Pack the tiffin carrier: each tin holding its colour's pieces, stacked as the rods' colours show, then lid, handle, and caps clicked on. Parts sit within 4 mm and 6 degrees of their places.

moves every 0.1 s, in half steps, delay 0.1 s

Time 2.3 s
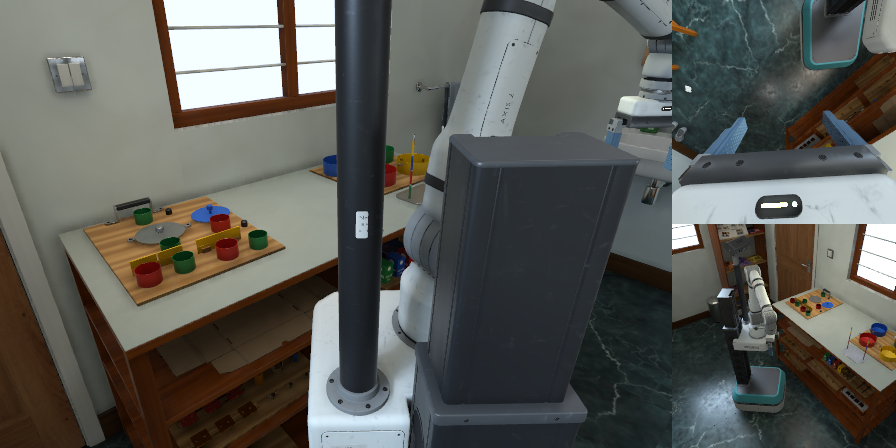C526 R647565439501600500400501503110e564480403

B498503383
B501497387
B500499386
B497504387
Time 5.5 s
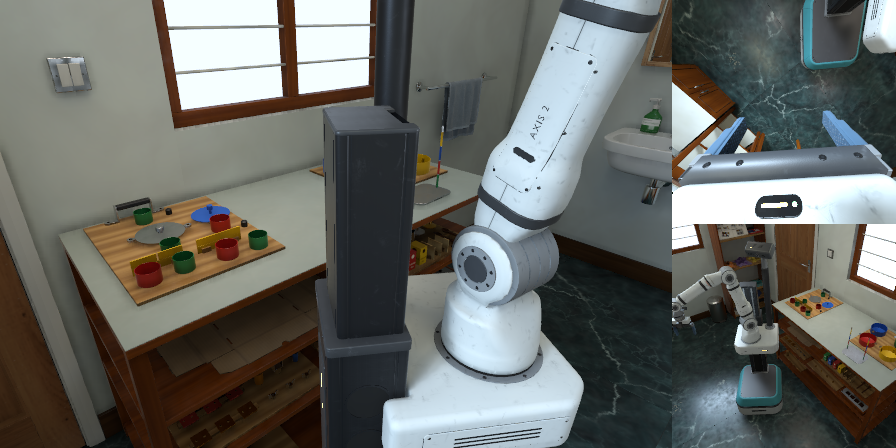C526 R620565289501600499487501599110e571480364

B506500520
R502500502 B507501532
R502500502 B508501541
B510501548
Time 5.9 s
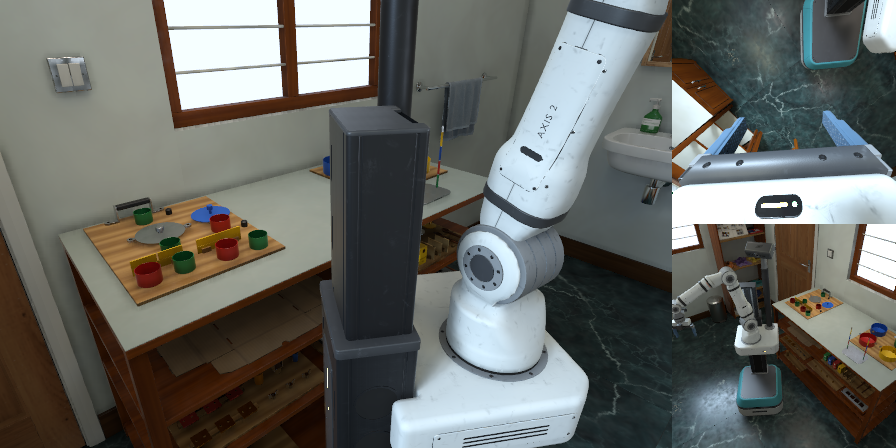C526 R626565292501600499483501599110e574480365

B512501554
R502500502 B513501561
B514501567
B516502574
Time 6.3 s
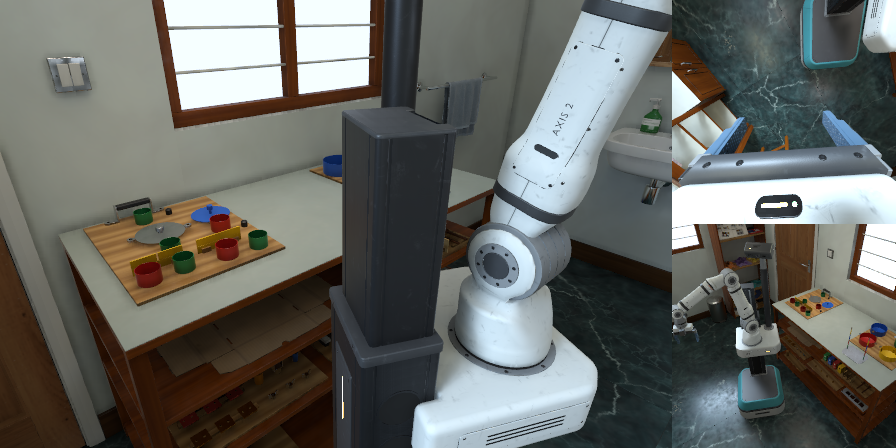C526 R640565303501600499472501596110e580480369

B517502581
B518502586
B519502591
R500500498 B520503595
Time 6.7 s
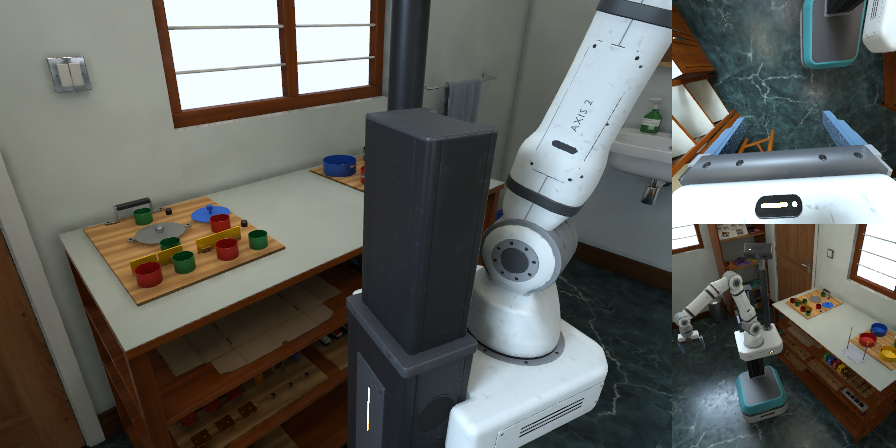C526 R661565324501600499454501589110e590480378

B521503598
B521502602
B524505605
B525506602
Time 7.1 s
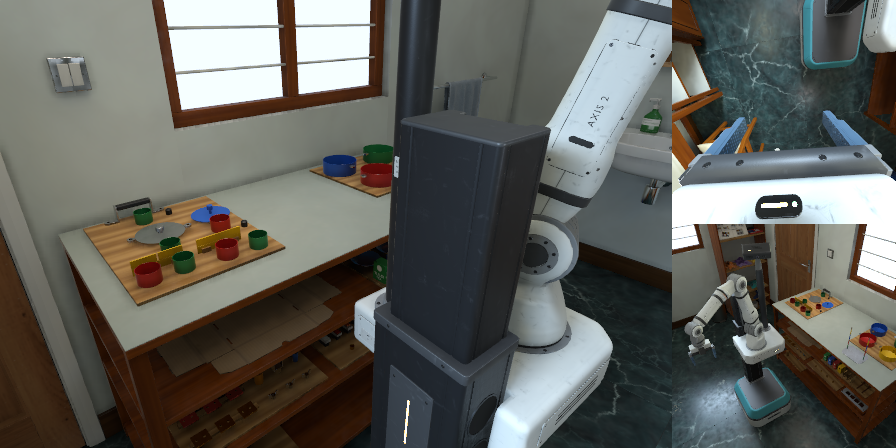C526 R681565356501600500434501575110e599480392

B523501599
B525505601
B529508595
R497496516498498500500 B525501587
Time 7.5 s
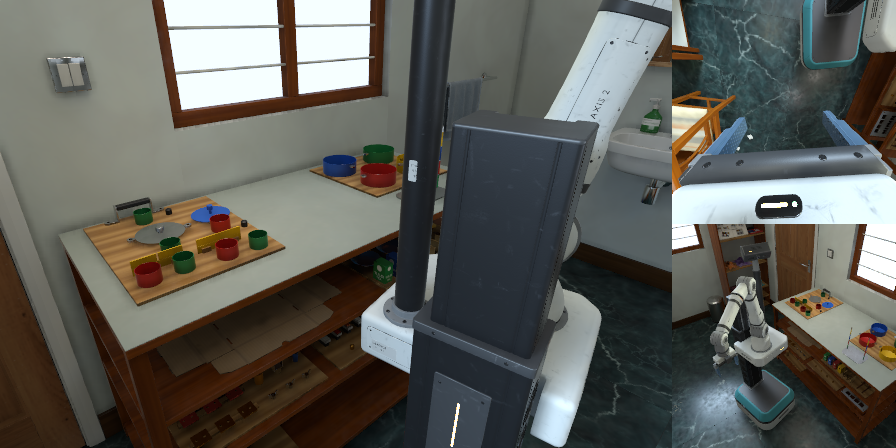C526 R691565392501600500418501558110e603480404

B525503595
B526508591
R491496517 B522503589
B522504597
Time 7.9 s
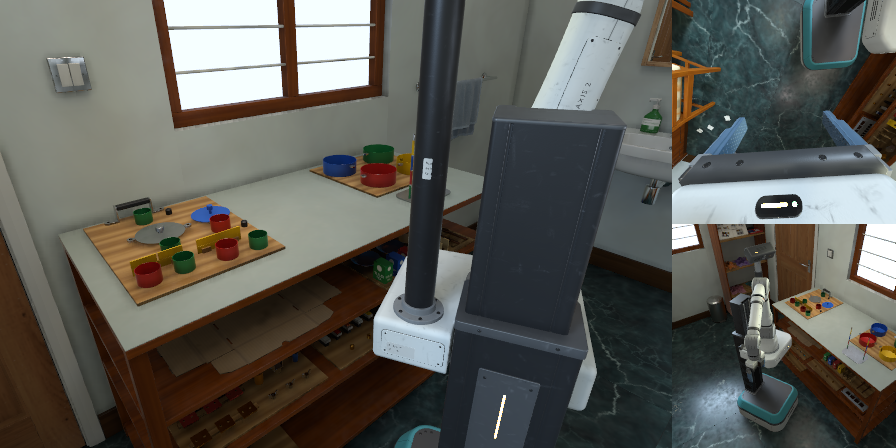C526 R694565433501600499406502534110e606480421

B526511586
B524506581
B523504587
B526510580
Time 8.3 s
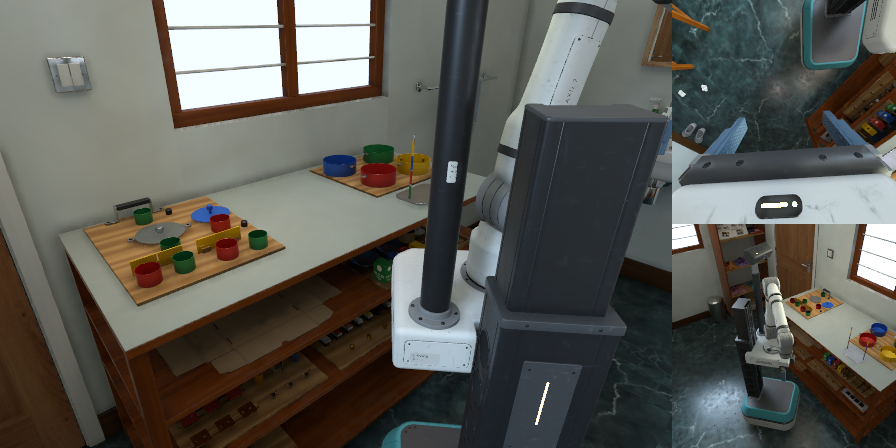C526 R688565470501600500400501508110e605480437

B524507578
B521505580
B523510573
B521509570
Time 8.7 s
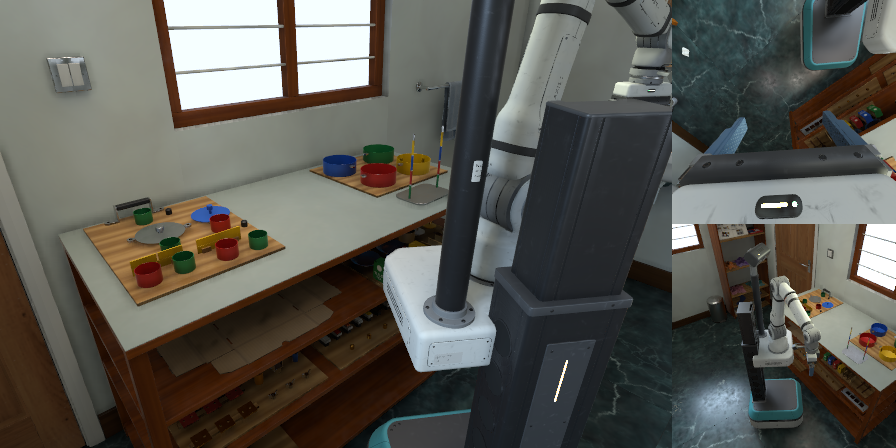C526 R673566504500600501401500484110e599480452

B518506570
B519510566
B518511561
B514508558
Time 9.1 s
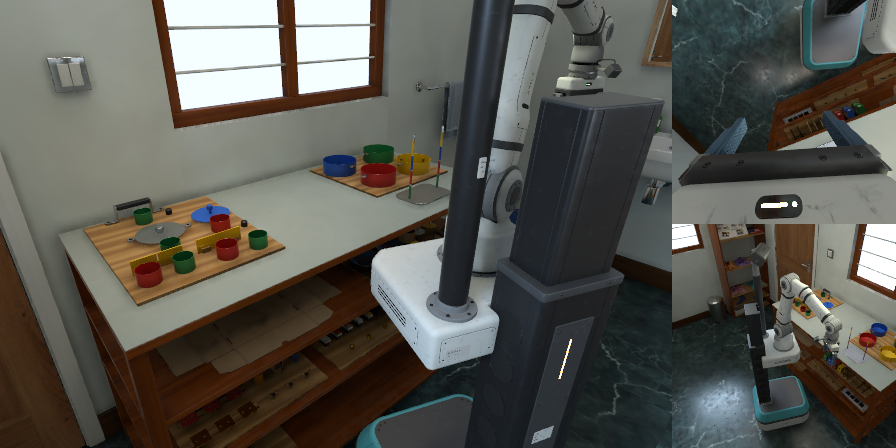C526 R651565530501600500406501465110e591480465

B514511555
R494500502 B513512547
B509509544
B508511543
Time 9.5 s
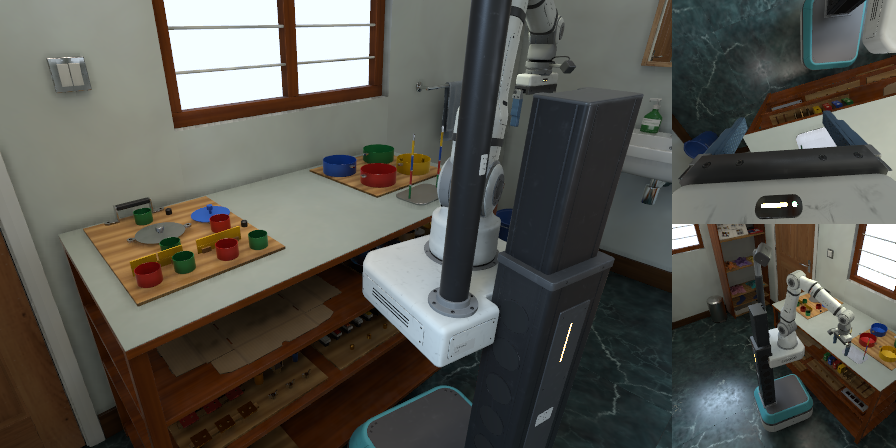C526 R634565547501600501413501451110e584480473

R500500500500502500500 B507513538
B506512535
B504512532
B503513524
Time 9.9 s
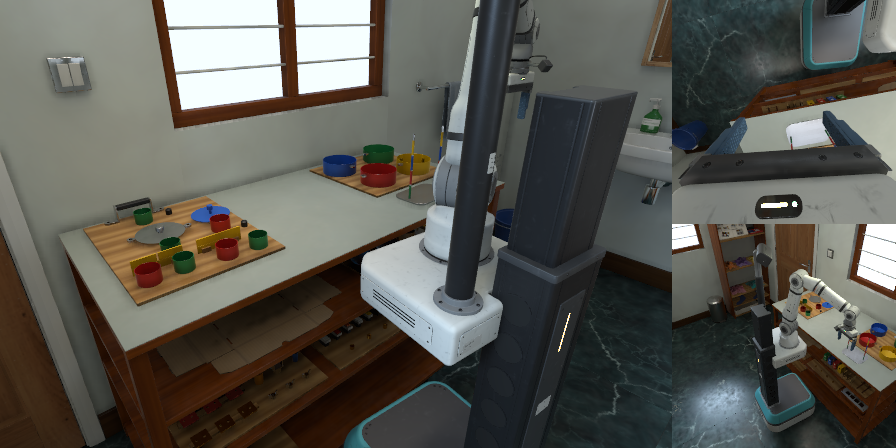C526 R622565556501600501418501443110e578480478

B501512520
R502500498 B500513515
R504500498
hold
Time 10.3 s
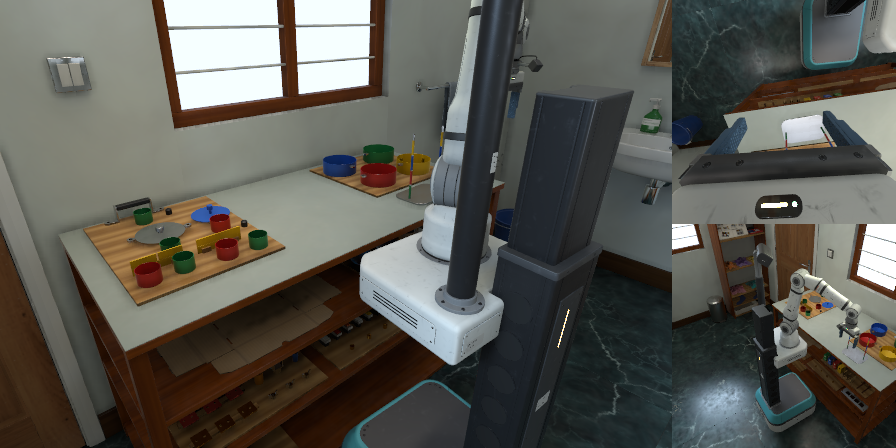C526 R618565558501600501420501440110e576480479

hold
hold
R498500502
hold
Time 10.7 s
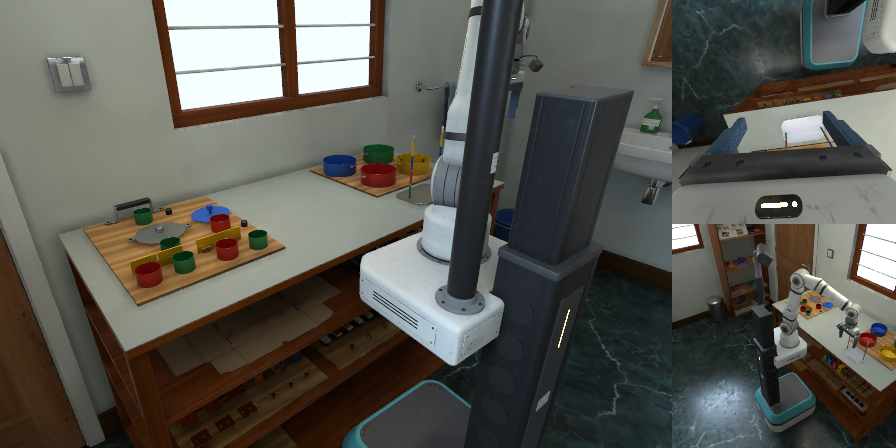C526 R618565557501600501420501440110e577480479

hold
R498498502500500500460 B500500500
R491492517502504502460
R481486537504510502460
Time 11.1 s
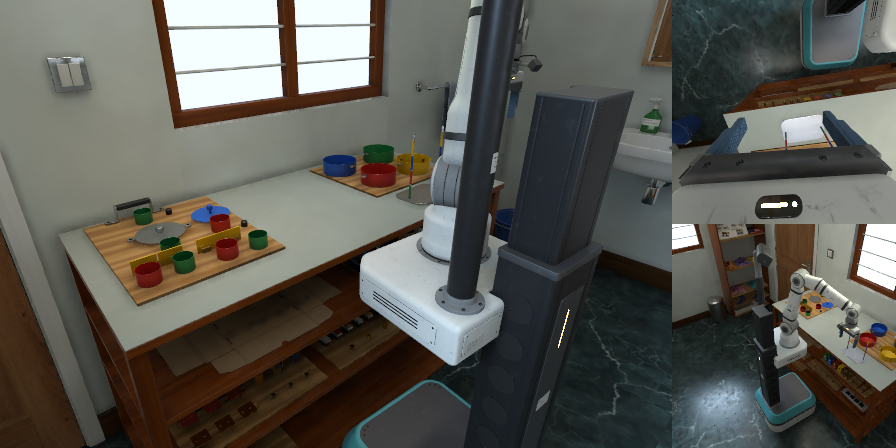C526 R617565559500600501419501441103e576480480

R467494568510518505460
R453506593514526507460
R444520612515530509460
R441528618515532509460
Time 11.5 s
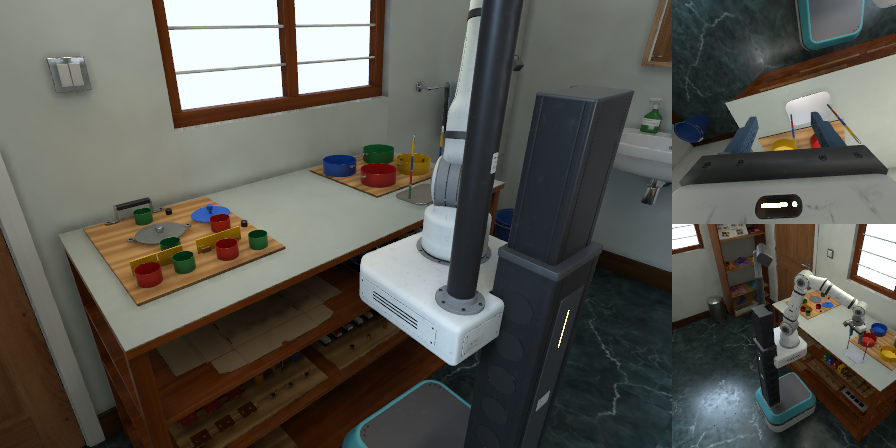C526 R610565574497600508412501453072e577481485

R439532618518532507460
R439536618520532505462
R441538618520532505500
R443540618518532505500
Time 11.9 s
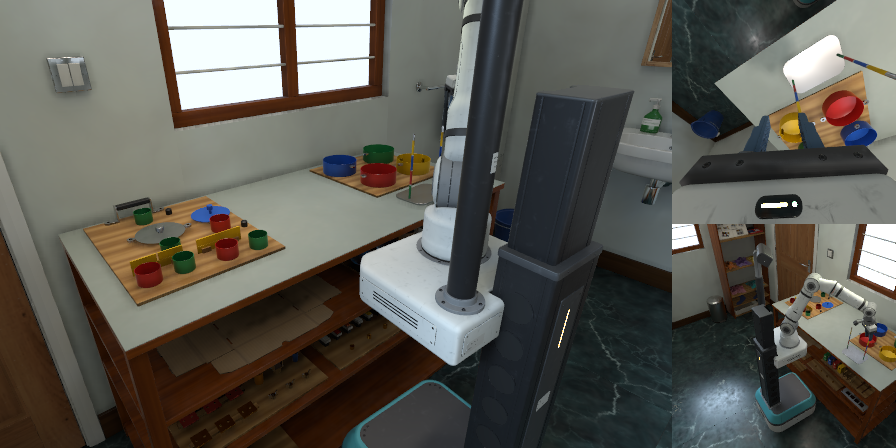C526 R597572598496598521403501475036e578486499

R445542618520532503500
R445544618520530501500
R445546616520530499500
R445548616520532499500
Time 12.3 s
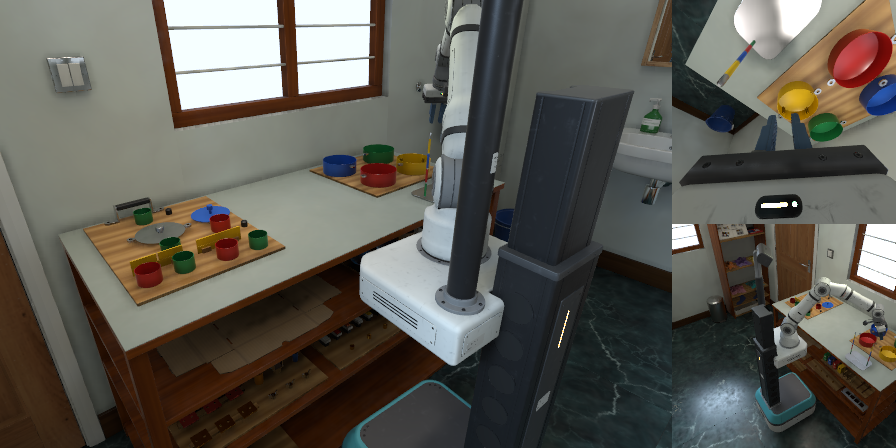C526 R585580623499594534400501497020e575494514

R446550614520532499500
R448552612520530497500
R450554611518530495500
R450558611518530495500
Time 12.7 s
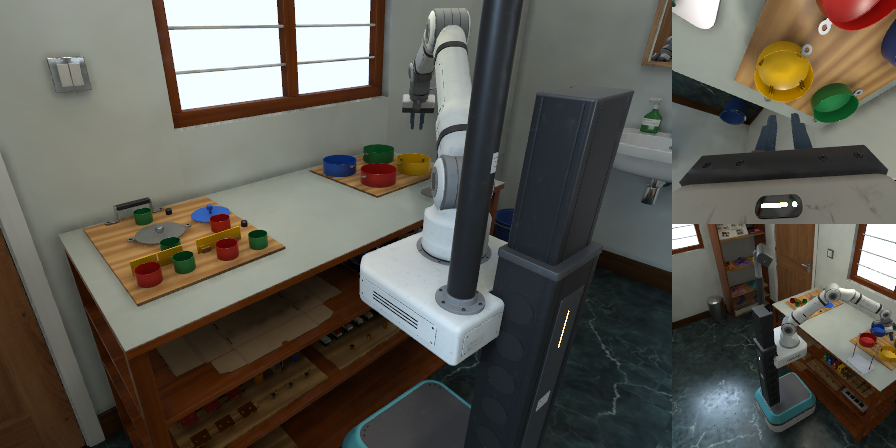C526 R574591647510589545402500520020e568506531

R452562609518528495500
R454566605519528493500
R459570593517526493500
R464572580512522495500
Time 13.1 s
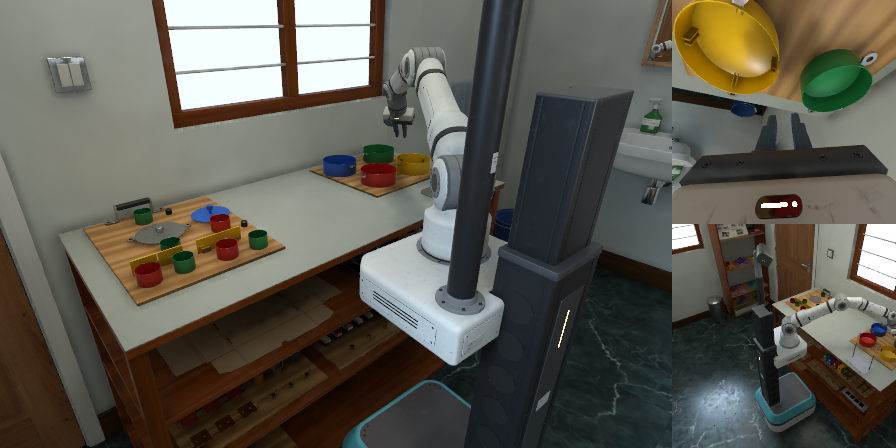C526 R563604669523582552408500540020e560529547

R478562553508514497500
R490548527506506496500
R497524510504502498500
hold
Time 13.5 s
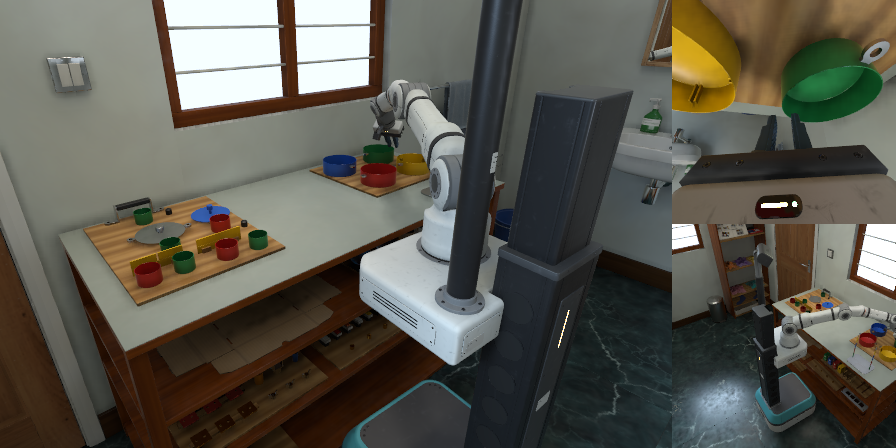C526 R559616679529579554412500548020e554552556

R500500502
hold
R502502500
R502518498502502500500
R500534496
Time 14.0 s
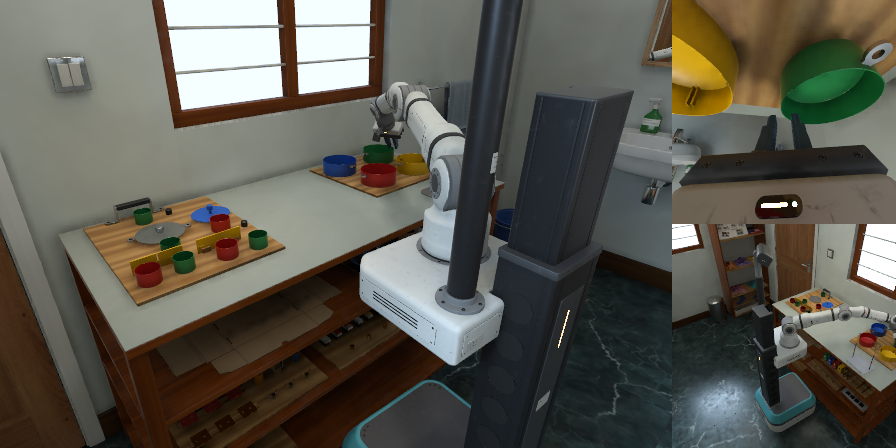C526 R559617679529579554412500548020e554553557

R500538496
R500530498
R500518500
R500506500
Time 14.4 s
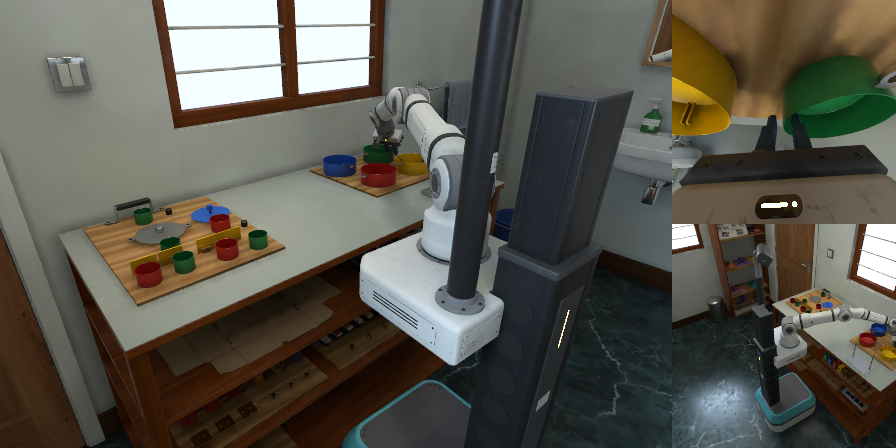C526 R559625678530579554413499549020e554556557

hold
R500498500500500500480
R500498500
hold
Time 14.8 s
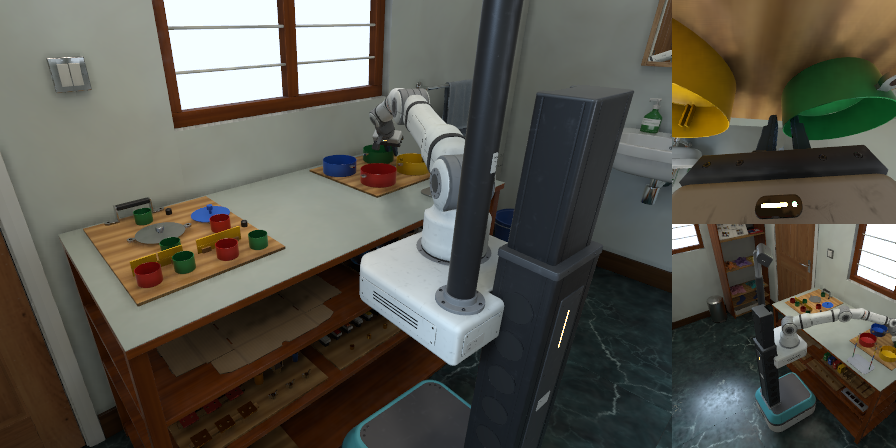C526 R559625679530578554413499549014e554556557

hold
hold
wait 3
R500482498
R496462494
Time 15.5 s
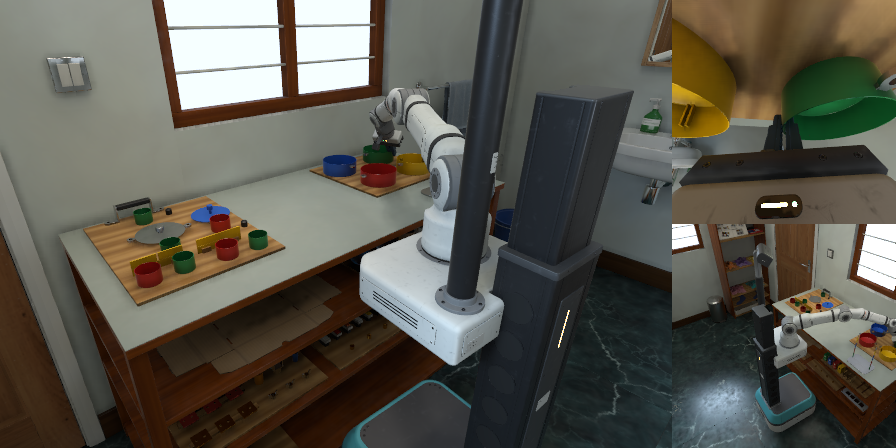C526 R559625678530579554413500549005e554556557

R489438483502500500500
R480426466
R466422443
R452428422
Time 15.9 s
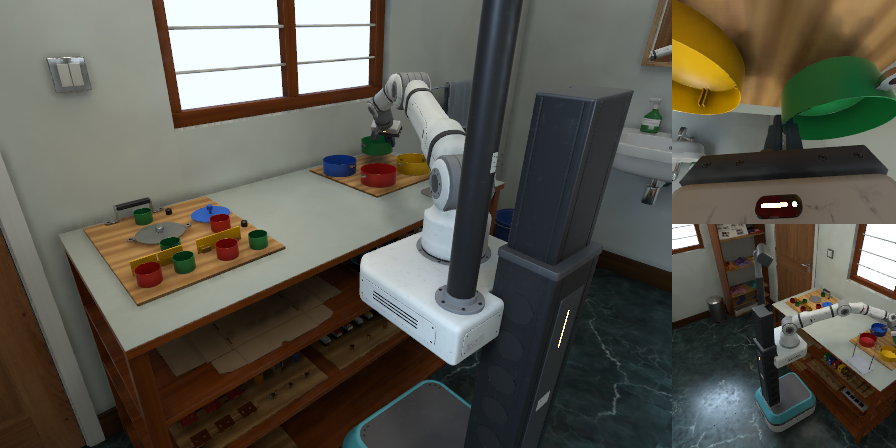C526 R556612674530578555413500549005e553545554

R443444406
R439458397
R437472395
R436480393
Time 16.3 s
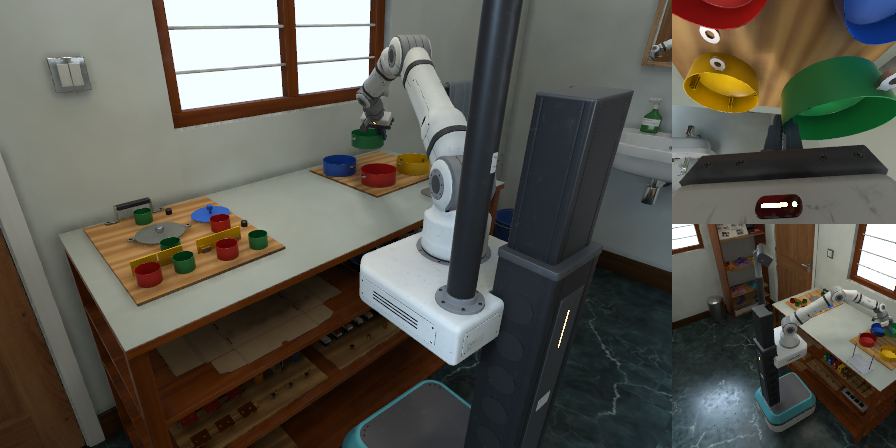C526 R544601654530578555413500548005e548521541

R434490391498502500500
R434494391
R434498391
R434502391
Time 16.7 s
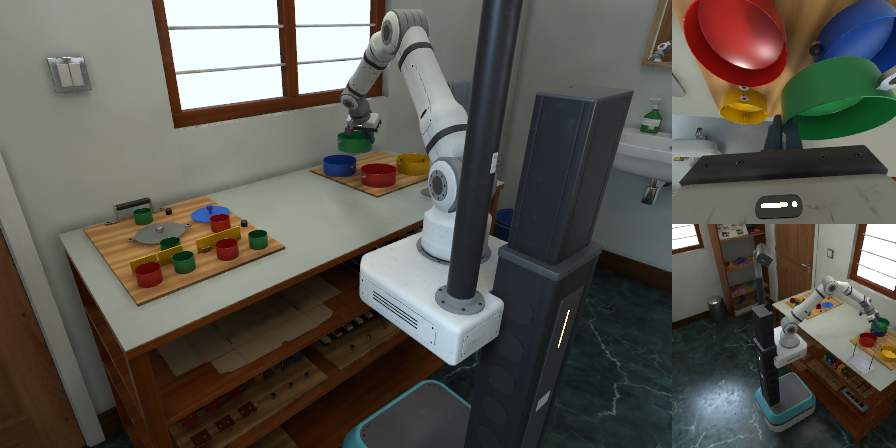C526 R530599631531578554413500549005e542507527

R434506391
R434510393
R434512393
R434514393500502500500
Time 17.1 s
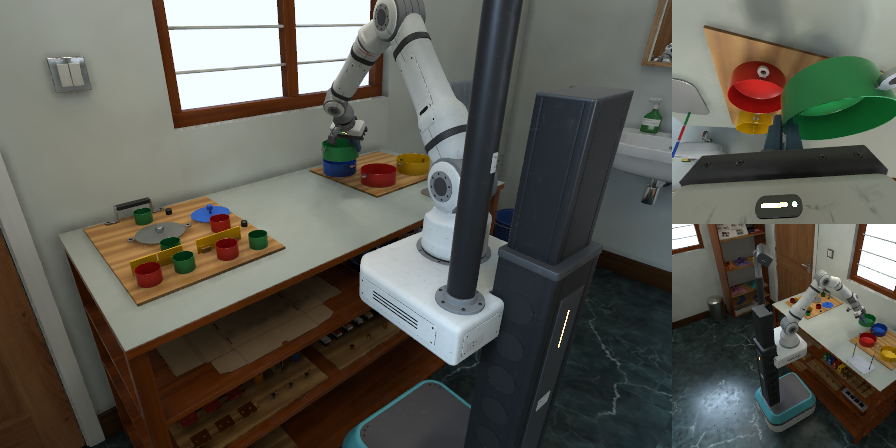C526 R515601605531578554413500549005e535498512

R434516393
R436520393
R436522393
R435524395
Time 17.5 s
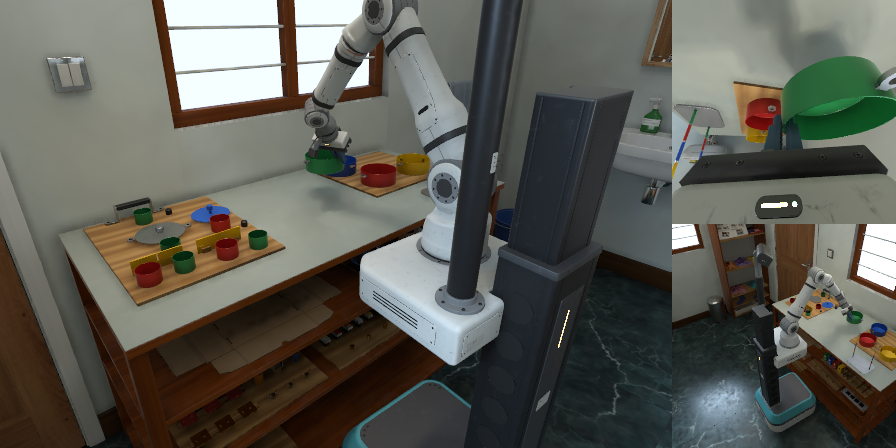C526 R503605585531578554413500549005e530495504

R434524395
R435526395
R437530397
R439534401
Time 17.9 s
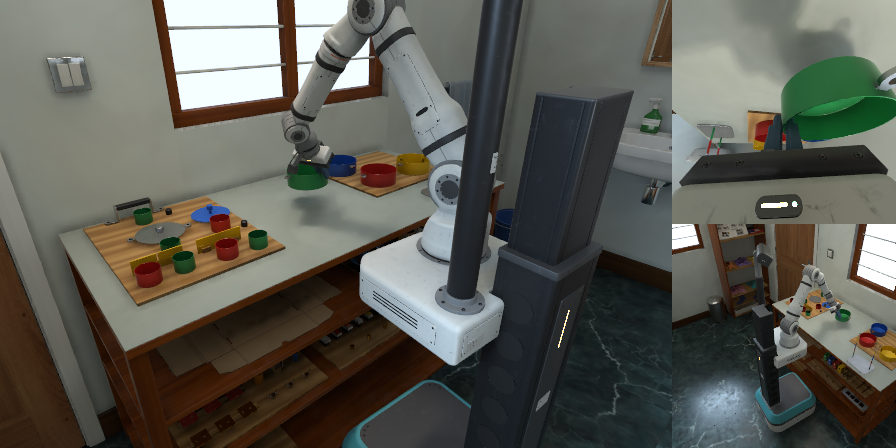C526 R489610563531578554413500549005e522495495

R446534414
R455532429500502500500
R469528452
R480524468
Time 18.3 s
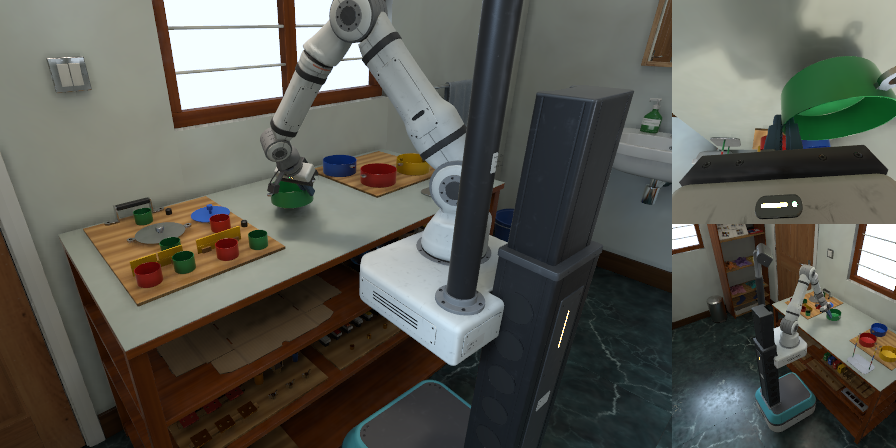C526 R478617545531578554413500550005e512498489

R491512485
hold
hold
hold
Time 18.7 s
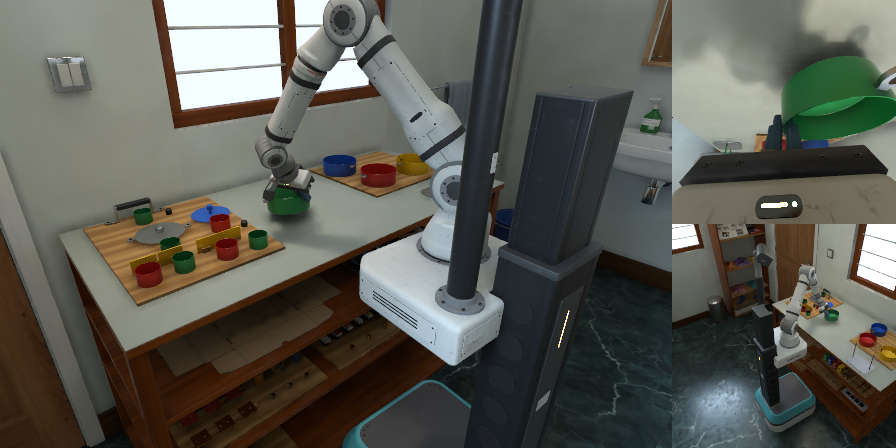C526 R477620543532578553414501550005e509500487

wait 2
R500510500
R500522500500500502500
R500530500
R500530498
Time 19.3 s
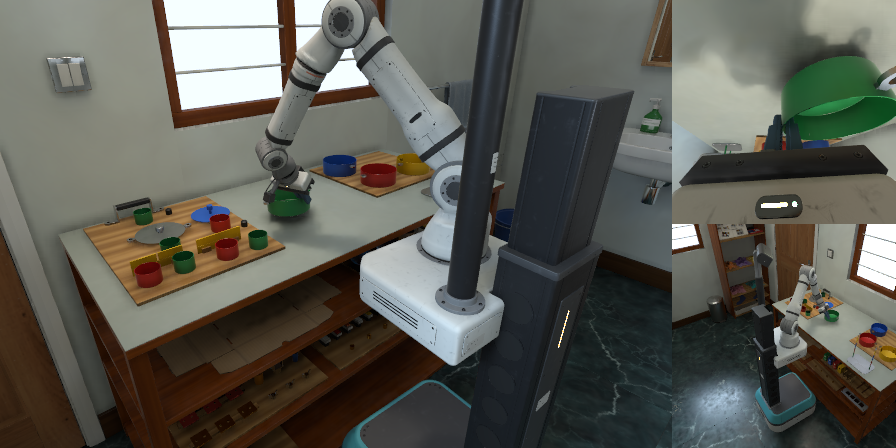C526 R477622543531579553413500550005e508501488

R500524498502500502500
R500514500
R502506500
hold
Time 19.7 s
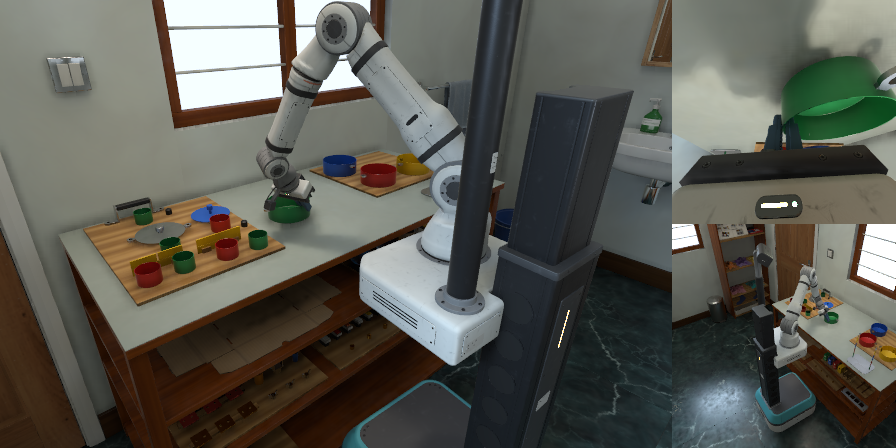C526 R477628543530579554414499550005e505504490

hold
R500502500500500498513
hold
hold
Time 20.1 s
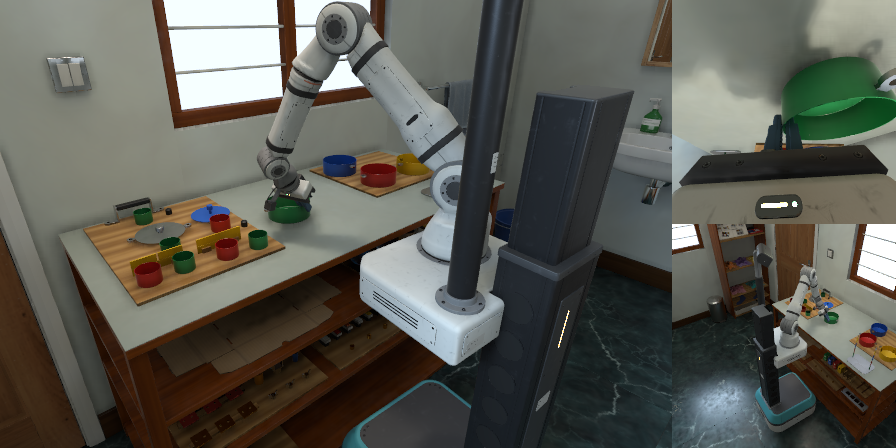C526 R477628543531579553414500550005e505504490

hold
hold
hold
R500494500
R500478500
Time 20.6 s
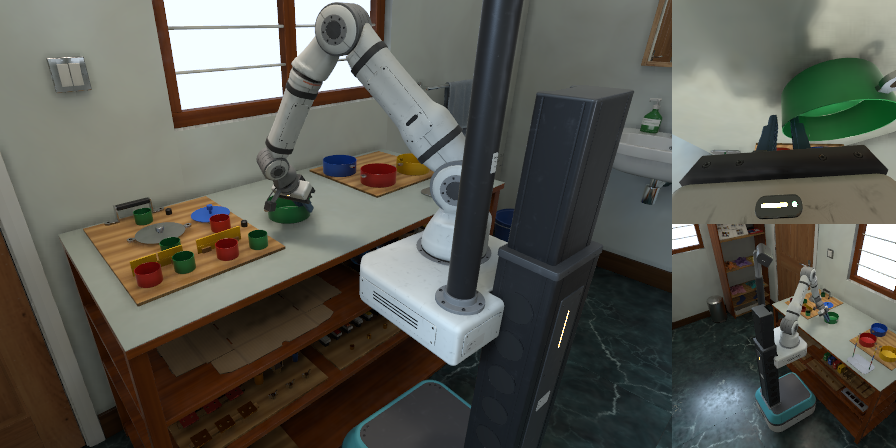C526 R477628543531579553414500550018e505504490

R500460498
R497452492498498502500
R487452481494498506540
R471460456483496509540
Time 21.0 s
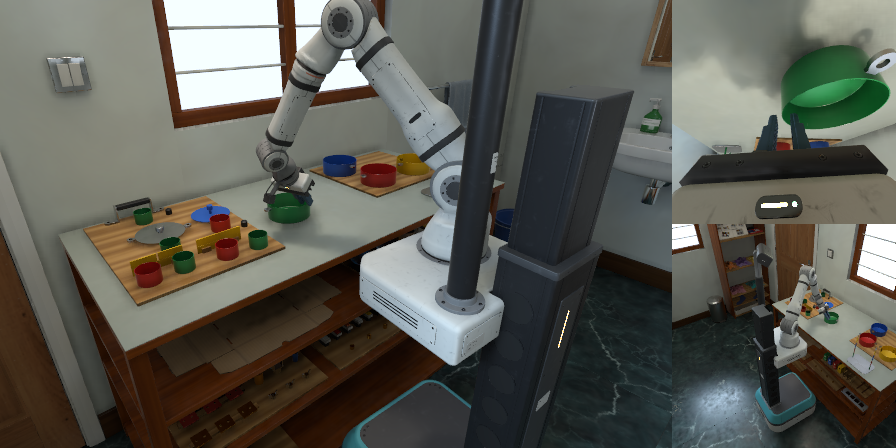C526 R476621542530579553413500550018e509500487

R455470429475494514540
R441480405467492518540
R434486393462492519500
R430494387460492519500
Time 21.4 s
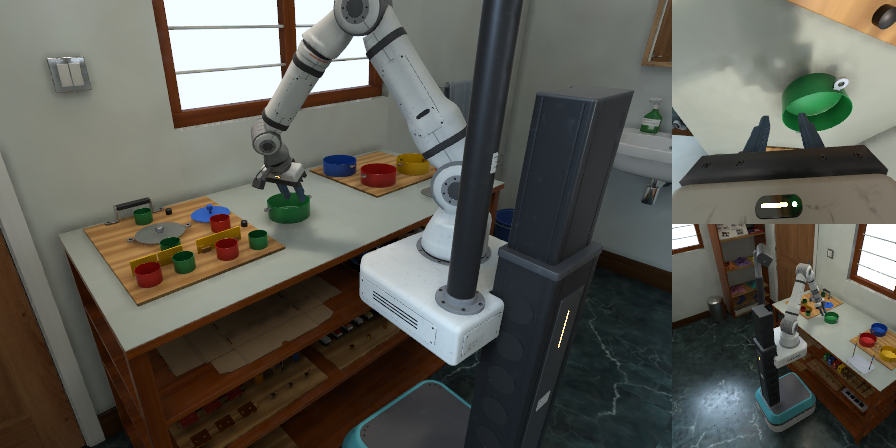C526 R468614528520589540411499546045e515494481

R430500387458492519500
R434508393461492517500
R441514405465492517500
R459524431475494512500
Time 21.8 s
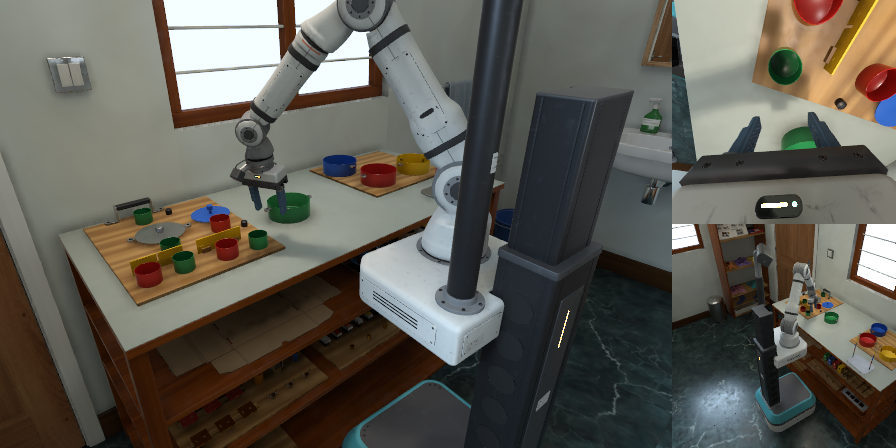C526 R454614505506599514409500540067e515493476

R477526458483496507500
R489518481
hold
hold
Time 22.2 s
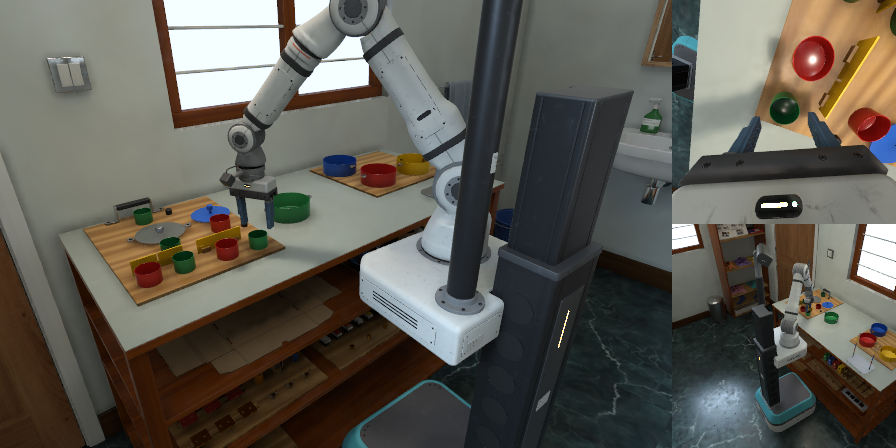C526 R448618494500600502407500537067e512495476

hold
R500522500
R498542498498500502500
R498546498
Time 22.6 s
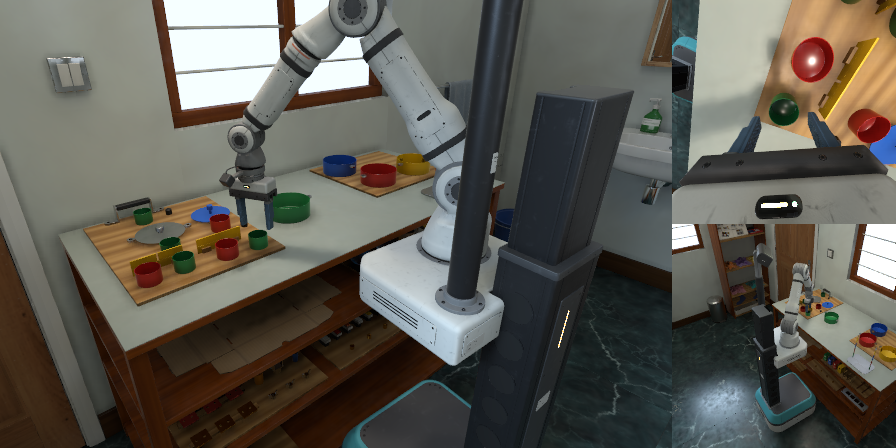C526 R448620494500600501407499537067e511496476

R500536500
R502520500
hold
hold
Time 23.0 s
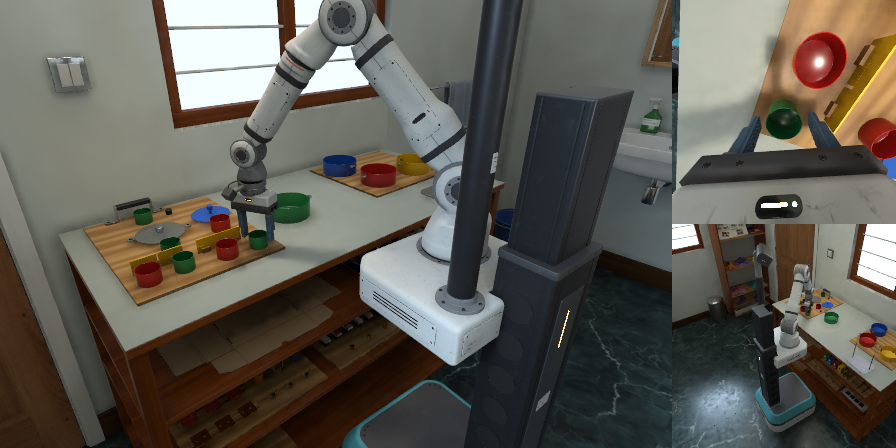C526 R447628494500600500407499537067e506499477

R500500500500500500474
hold
hold
hold
hold
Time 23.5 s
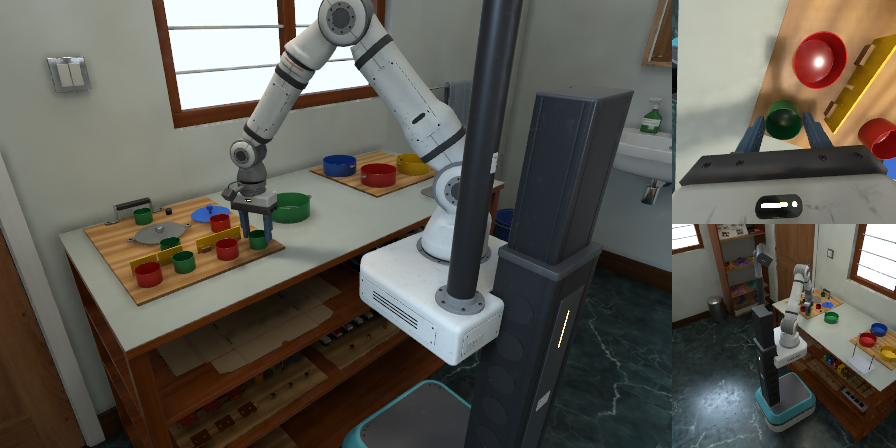C526 R447628494500600500407499537051e506499477

hold
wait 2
R503486508500498500490
R508472523500496500500
R517460547500492500500
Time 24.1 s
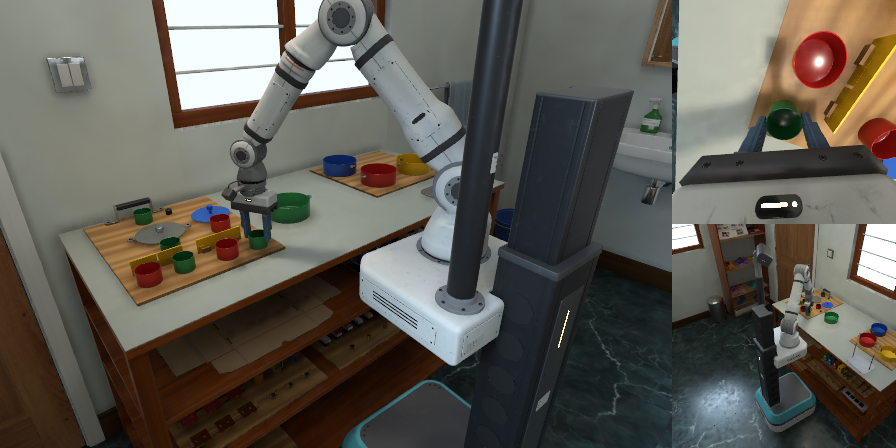C526 R448626495500600501407499536049e508498478

R521458568500486500500
R528458586500482500500
R531460599500480500500
R532466607500480500500
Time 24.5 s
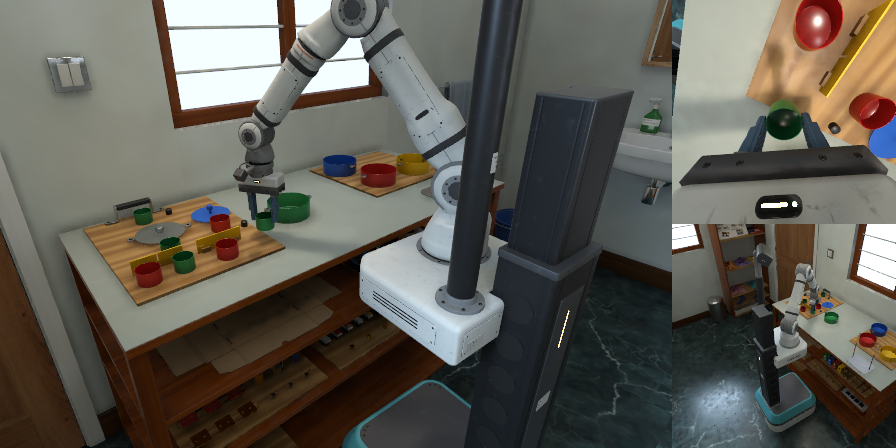C526 R452618508499600500404499528049e514495482

R532472607502480498500
R531482599502480498500
R528492582500482500500
R518504559500488500500
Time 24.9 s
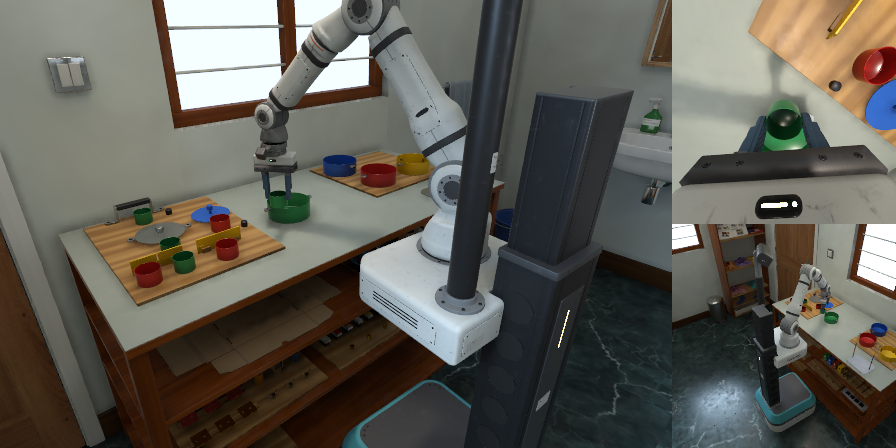C526 R459612532500600501401500512049e520495493

R511512537500494500500
R505510516
R502504504502498500500
hold
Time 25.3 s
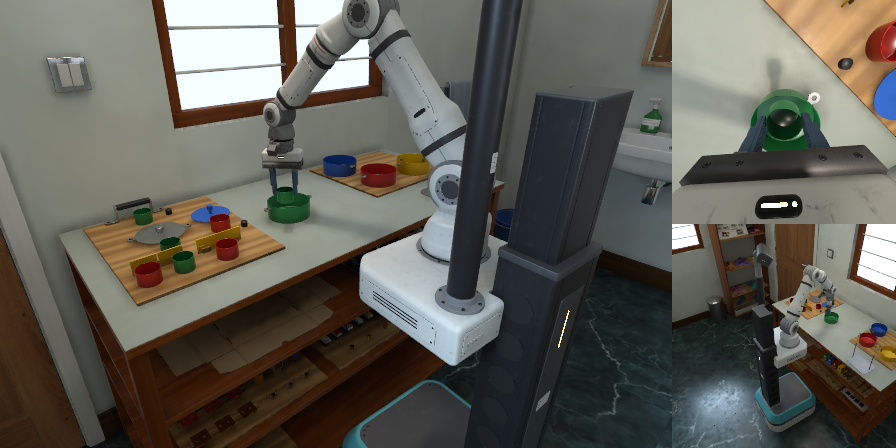C526 R461614539500600500400500507049e519497496

hold
R502512502
R502526502
R502538502
